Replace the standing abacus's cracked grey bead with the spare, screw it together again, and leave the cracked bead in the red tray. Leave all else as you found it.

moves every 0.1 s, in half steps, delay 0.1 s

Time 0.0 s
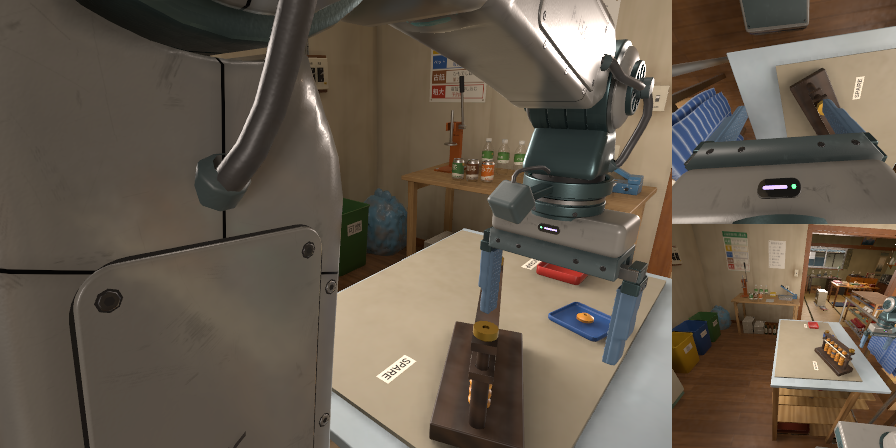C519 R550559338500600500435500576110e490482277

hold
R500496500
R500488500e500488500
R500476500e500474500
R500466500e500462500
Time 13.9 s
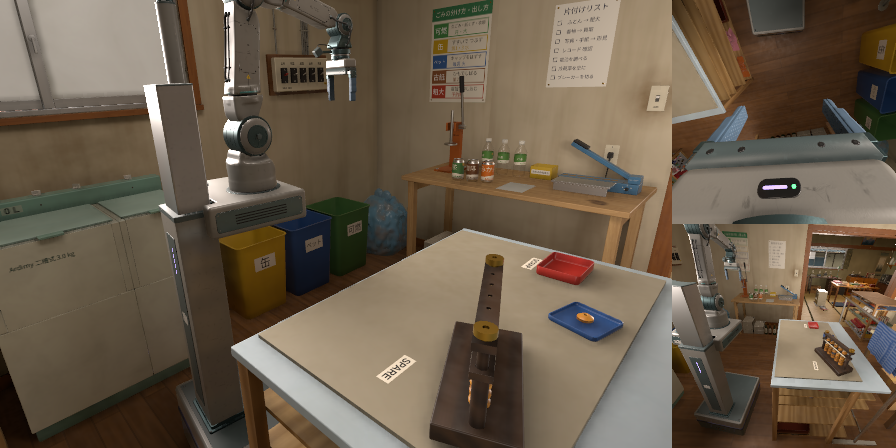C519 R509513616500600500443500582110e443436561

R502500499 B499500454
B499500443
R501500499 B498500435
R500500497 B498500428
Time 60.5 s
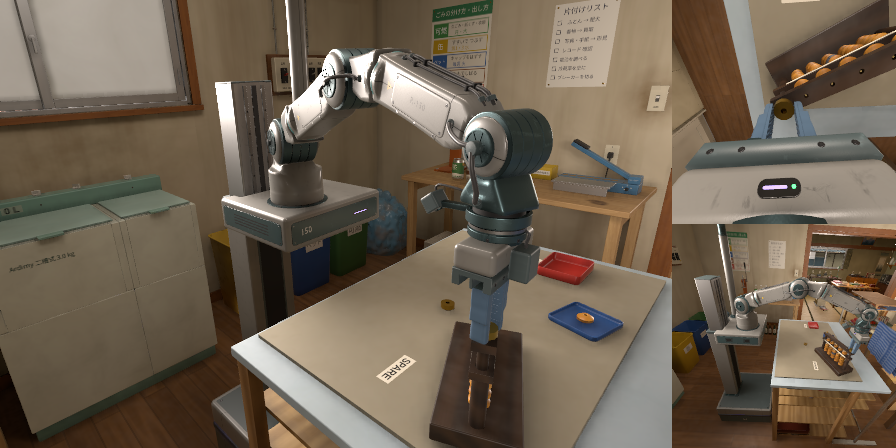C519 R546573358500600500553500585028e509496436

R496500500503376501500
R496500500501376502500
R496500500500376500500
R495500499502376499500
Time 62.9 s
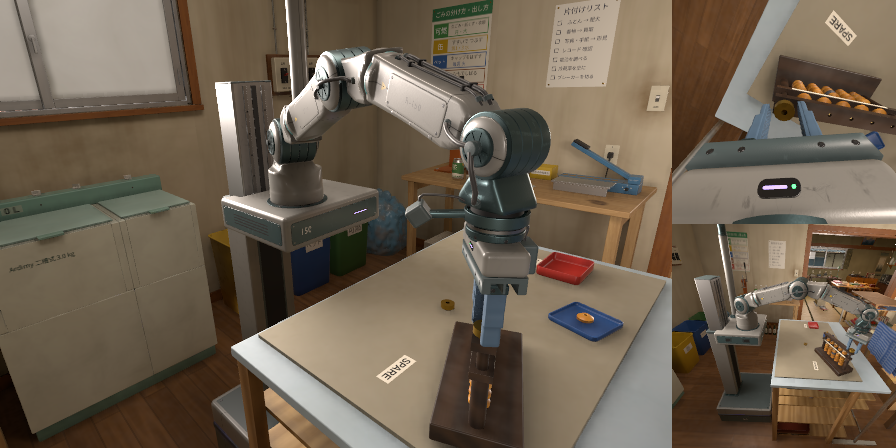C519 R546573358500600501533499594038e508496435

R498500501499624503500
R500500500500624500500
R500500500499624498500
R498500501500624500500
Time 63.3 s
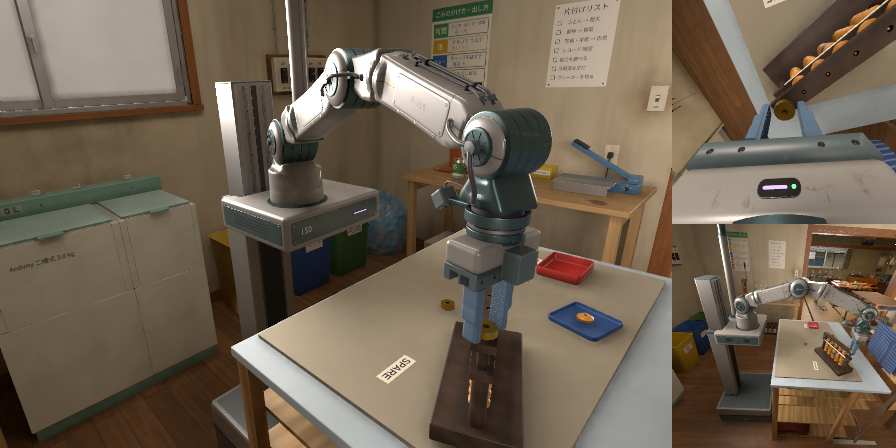C519 R545573358500600500595500533038e511496437

R500500500500624500500
R502500499500624500500
R500500500498624501500
R501500502498624501500
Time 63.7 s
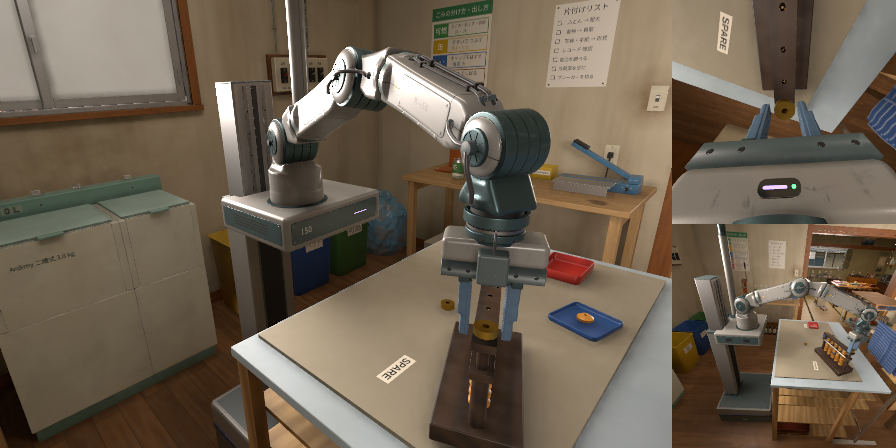C519 R546573358500600501590500456038e514496438

R500500500500624500500
R500500500500624500500
R499500498500624500500
R501500502500624500500
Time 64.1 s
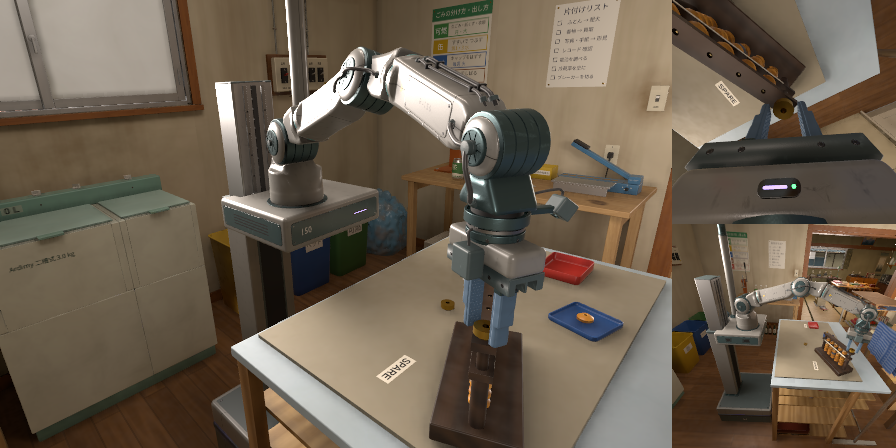C519 R546573358500600500510500401038e518498440

R498500501500606500473
R498500501500524500500
R500500500500434500500
R499500498500386500500
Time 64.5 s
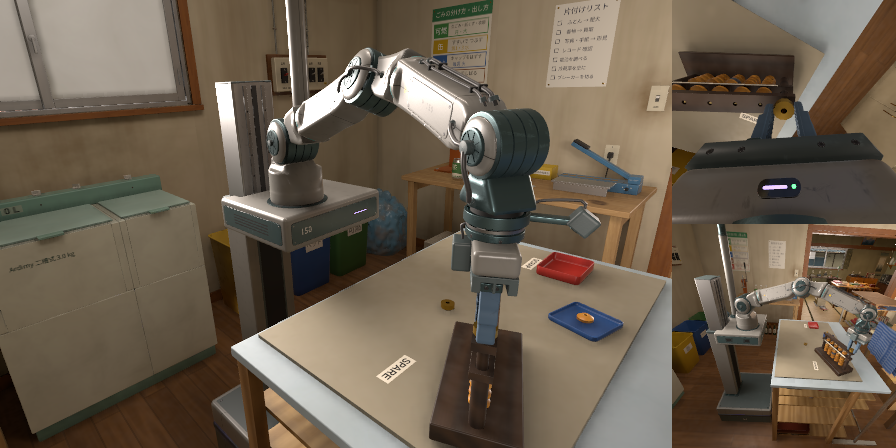C519 R546573358500600501489501401029e518498440

R500500500500376500500
R500500500500376500500
R498500501500376500500
R498500501502376499500
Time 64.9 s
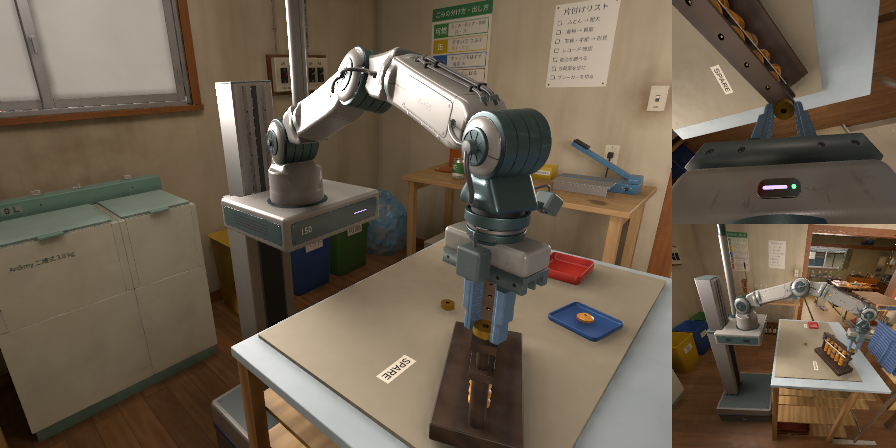C519 R546573358500600500571500430029e515497439

R498500501502376499500
R499500503502376499500
R498500504502376499500
R497500502502374499500
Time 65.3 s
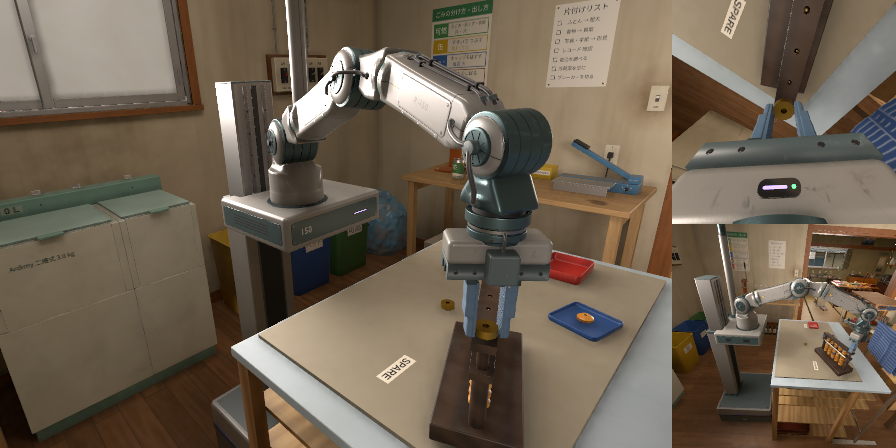C519 R546573358500600500599500512029e512496437

R497500502502374499500
R497500502501376502500
R497500502500378500500
R495500503502376499500
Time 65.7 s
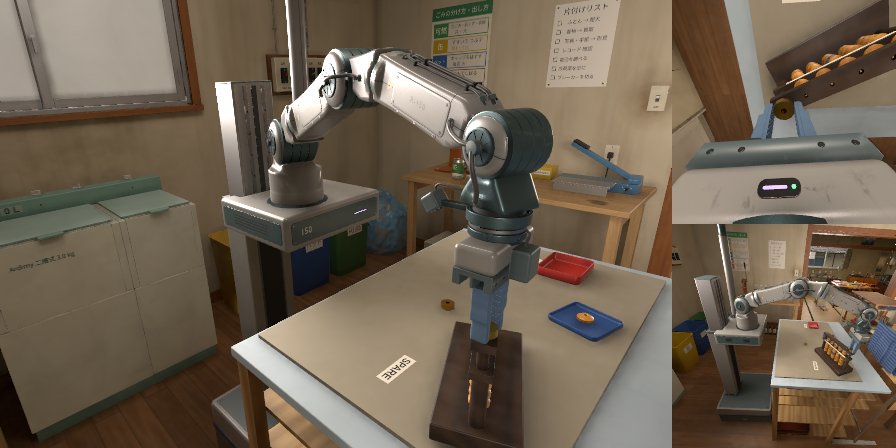C519 R546573358500600500562500579029e509496436

R494500501501376502500
R496500500501376502500
R496500500501376502500
R496500500501376502500
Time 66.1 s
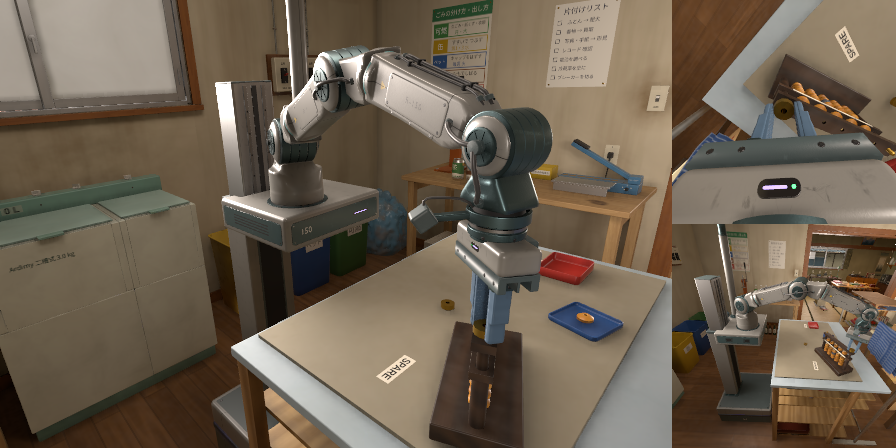C519 R546573358500600500466500594029e505496434

R495500499503376501500
R495500499503376501500
R495500499500376500500
R495500499500376500500
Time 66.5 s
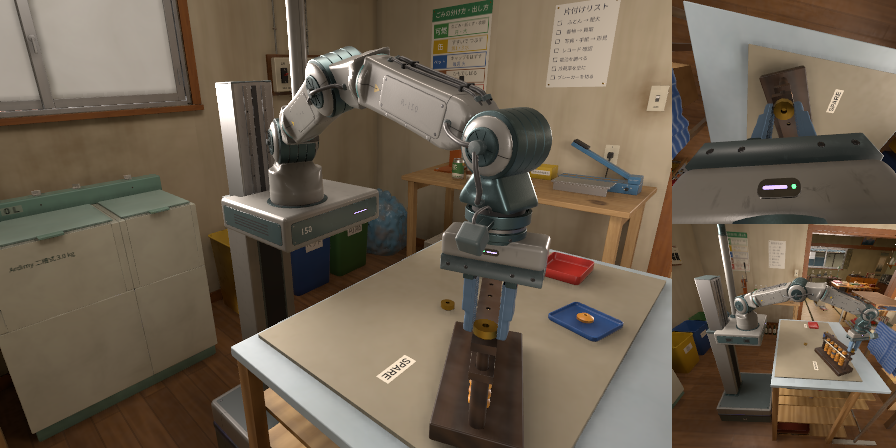C519 R546573359500600501409500542029e503497433

R496500498500384500500
R496500498500426500500
R496500498500472500500
hold
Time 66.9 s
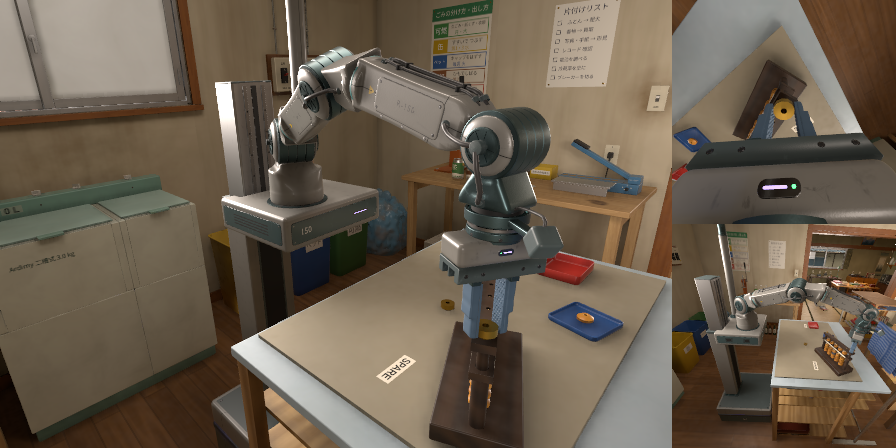C519 R546573359500600501403500477029e500498432

hold
R496500498500550500510
R496500498500600500500
R500500500500624500500
